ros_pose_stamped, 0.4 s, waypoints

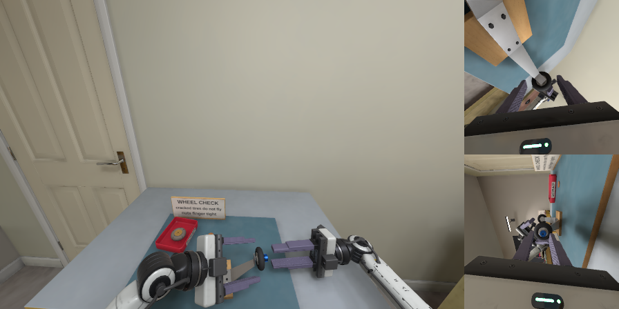R 452 -209 97, 12 99 0, -19 2 -98, 40. L 454 -135 102, 27 -85 -45, 77 -8 63, 81. Base. Camera 161 -18 537, 92 -19 -35, -20 -98 0
right_pose: {position: {x: 0.4520, y: -0.2094, z: 0.0965}, orientation: {x: -0.700, y: 0.107, z: 0.025, w: 0.705}}
right_gripper: {position: 0.0404}
left_pose: {position: {x: 0.4540, y: -0.1353, z: 0.1018}, orientation: {x: 0.726, y: 0.443, z: -0.123, w: 0.512}}
left_gripper: {position: 0.0808}
base: {forward: 0.0000, left: 0.0000, turn_left: 0.000}

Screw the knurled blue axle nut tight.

right_pose: {position: {x: 0.4480, y: -0.2460, z: 0.1320}, orientation: {x: -0.700, y: 0.107, z: 0.024, w: 0.706}}
left_pose: {position: {x: 0.4456, y: -0.1086, z: 0.1466}, orientation: {x: 0.726, y: 0.443, z: -0.124, w: 0.511}}
